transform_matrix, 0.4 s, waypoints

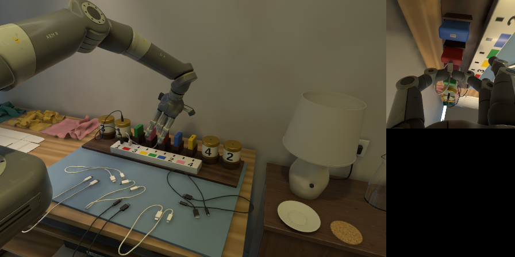R 799 31 151, 14 40 -91, -99 -1 -16, 5, tips 0 -16 158, 30 94 176, 0 12 161, -30 95 177. Base. Camera -70 -422 627, 84 30 -45, 35 -93 4
matrix: 0.075 -0.987 0.143 0.799 -0.917 -0.012 0.399 0.031 -0.392 -0.161 -0.906 0.151; gripper: 0.005; thumb: 0.000 -0.016 0.158; index: 0.030 0.094 0.176; middle: 0.000 0.012 0.161; ring: -0.030 0.095 0.177
base: 0.000 0.000 0.000

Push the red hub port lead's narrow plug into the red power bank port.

matrix: 0.032 -0.990 0.134 0.801 -0.989 -0.012 0.150 0.027 -0.147 -0.138 -0.980 0.145; gripper: 0.000; thumb: 0.000 0.000 0.148; index: 0.030 0.095 0.176; middle: 0.000 -0.012 0.145
